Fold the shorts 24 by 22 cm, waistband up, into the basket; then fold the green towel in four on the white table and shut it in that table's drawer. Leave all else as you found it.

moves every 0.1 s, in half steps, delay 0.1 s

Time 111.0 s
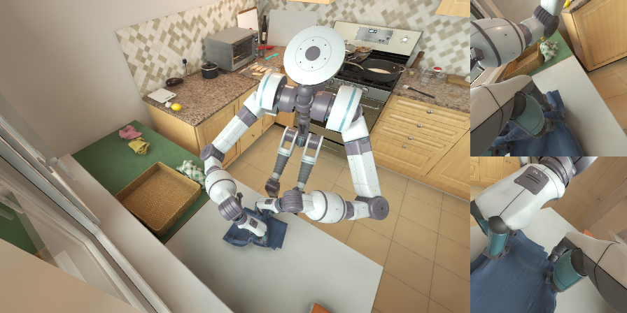C545 R517754364500600500592500460002t523549651i529572654m506571654e457722474 L531755395499600501592502461003t520461654i532439654m507436655e660735392

L500484500
hold
hold
hold
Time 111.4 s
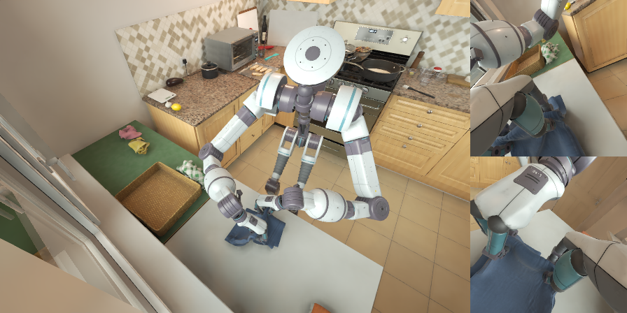C545 R517749365500600500592500460002t523549651i529572654m506571654e456721474 L531750396499600501592502461003t520461654i532439654m507436655e658734391

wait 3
R500496500 L500498500
R502482499 L500482500
R499466498 L500466500
R499458498 L500458500
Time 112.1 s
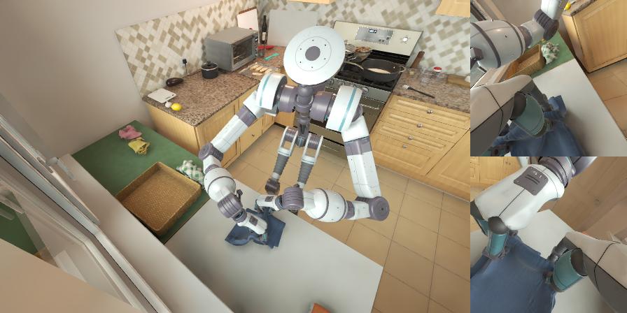C545 R517747364500600500592500460002t523549651i529572654m506571654e456720473 L530749396499600501592502461003t520461654i532439654m507436655e658734390

R500456500 L501456502
R500456500 L501456502
R500456500 L501456502
R500456500 L500456500
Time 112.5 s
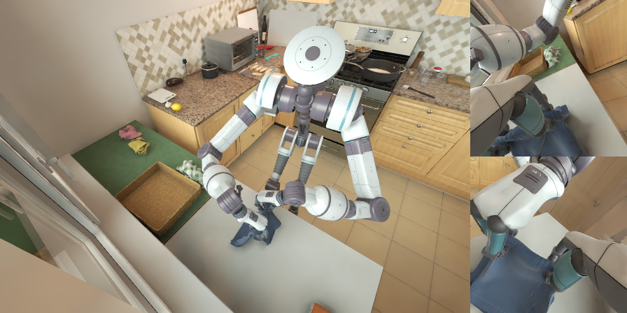C545 R517739364500600500592500460002t523549651i529572654m506571654e454717471 L530740396498600501592502461003t520461654i532439654m507436655e656731387

R499454498 L500454500
R499454498 L500454500
R500454500 L500454500
R500454500 L500454500
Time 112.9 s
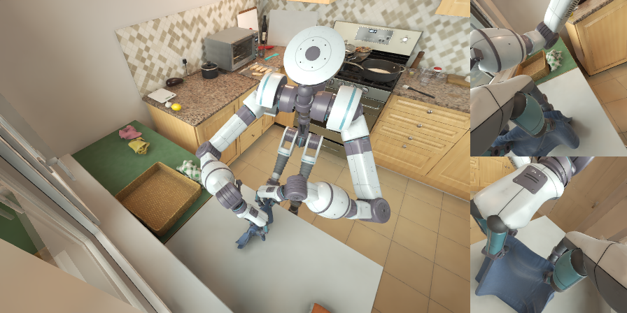C545 R517728364500600500592500460002t523549651i529572654m506571654e453713469 L530730395498600501592502461003t520461654i532439654m507436655e653727383

R500454500 L500452500
R500452500 L501452502
R500452500 L500452500
R502452499 L500452500
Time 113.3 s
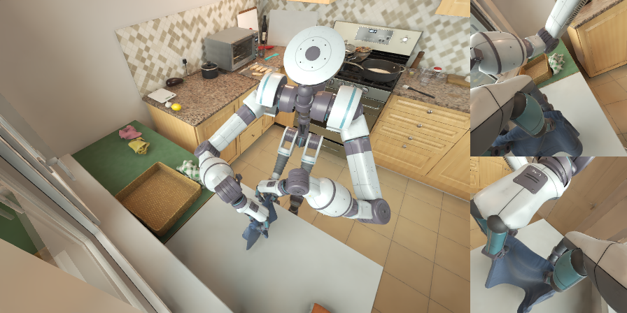C545 R517720364500600500592500460002t523549651i529572654m506571654e452709466 L530721395499600501592502461003t520461654i532439654m507436655e650723379

R501450497 L500450500
R499452498 L501452502
R500450500 L501450502
R500450500e492470486 L500450500
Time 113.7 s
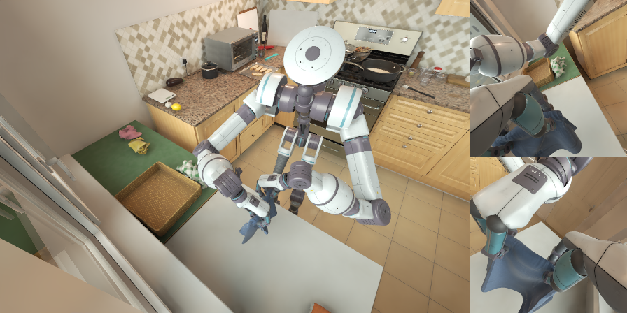C545 R517708364500600500592500460002t523549651i529572654m506571654e452704462 L531709395499600501592502461003t520461654i532439654m507436655e646718375

R500452500 L500452500
R498470501 L500470500
R500490500
hold
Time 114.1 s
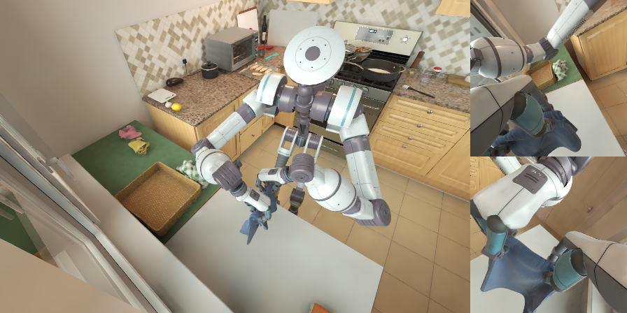C545 R517699364500600500592500460002t523549651i529572654m506571654e451699460 L530700395498600501592502461003t520461654i532439654m507436655e642714372

hold
hold
hold
hold
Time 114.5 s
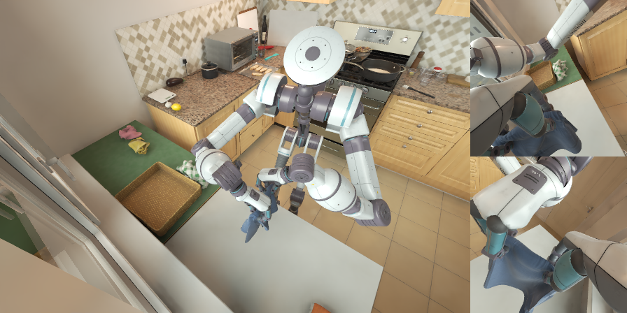C545 R517699364500600500592500460002t523549651i529572654m506571654e451699460 L530700395499600501592502461003t520461654i532439654m507436655e642714372

hold
hold
hold
hold
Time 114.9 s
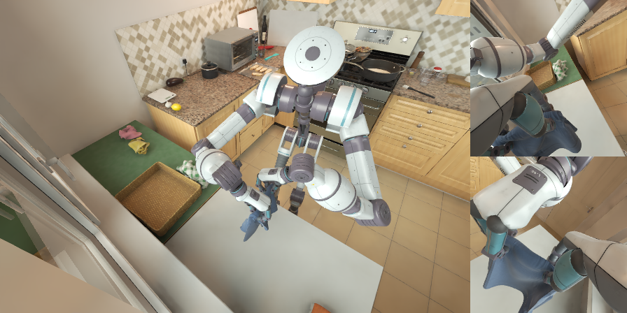C545 R517699364500600500592500460002t523549651i529572654m506571654e451699460 L530700395499600501592502461003t520461654i532439654m507436655e642714372

hold
hold
hold
hold
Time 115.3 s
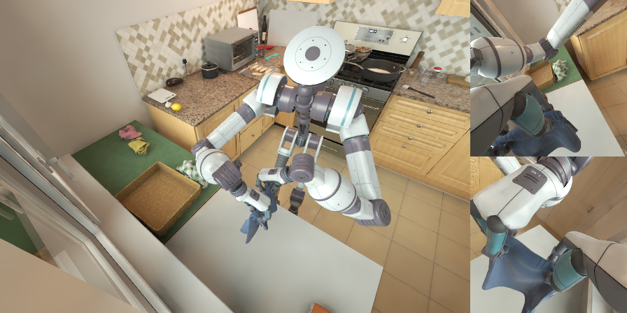C545 R517699364500600500592500460002t523549651i529572654m506571654e451699460 L530700395499600501592502461003t520461654i532439654m507436655e642714372

hold
hold
hold
hold
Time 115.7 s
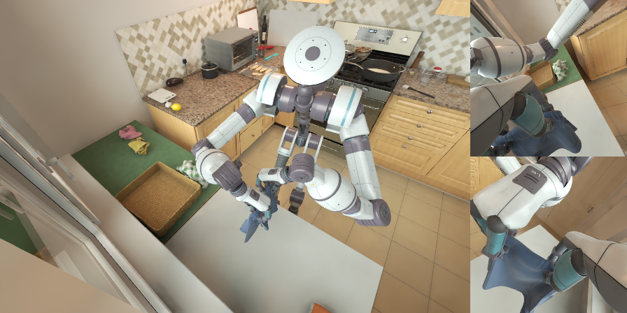C545 R517699364500600500592500460002t523549651i529572654m506571654e451699460 L530700395499600501592502461003t520461654i532439654m507436655e642714372

hold
hold
B500499500
B500496499
